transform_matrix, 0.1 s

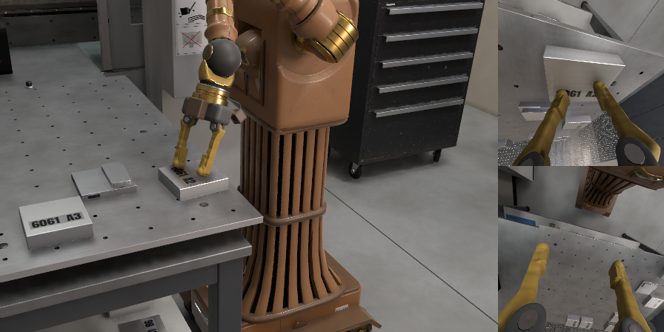R 362 -124 293, 0 0 -100, 0 100 0, 100. L 471 447 44, 39 23 -89, -51 86 0, 42. Camera 819 1378 511, -41 -81 -43, -90 44 3
right matrix: -1.000 0.002 -0.001 0.362 0.002 1.000 -0.004 -0.124 0.001 -0.004 -1.000 0.293; gripper: 0.100
left matrix: -0.767 -0.509 0.390 0.471 -0.452 0.861 0.234 0.447 -0.455 0.003 -0.890 0.044; gripper: 0.042

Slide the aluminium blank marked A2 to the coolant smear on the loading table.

right matrix: -1.000 0.001 0.000 0.363 0.001 1.000 -0.002 -0.123 0.000 -0.002 -1.000 0.293
left matrix: -0.778 -0.504 0.376 0.469 -0.452 0.864 0.221 0.399 -0.436 0.002 -0.900 0.035
